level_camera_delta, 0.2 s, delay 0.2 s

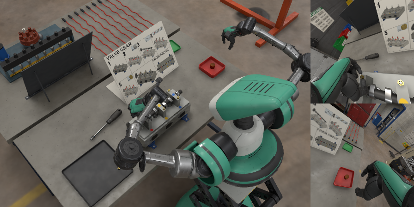R 362 1154 1270, 0 100 0, -43 0 90, 23, tips 15 21 125, 15 73 125, 6 44 74, -10 40 66, -21 39 59. L -101 1251 891, 2 100 1, 98 -2 -21, 8, tips 18 -31 106, 18 -64 108, 7 -43 74, -10 -40 66, -21 -39 60. Base. Camera 1404, -1 80 61, 100 2 0

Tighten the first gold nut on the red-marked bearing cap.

R500500500500500500499t500500500i500500500m500500500r500500499l501500500 L503500500498395501493t500495500i501505500m499500500r500500500l500500500 B500500500
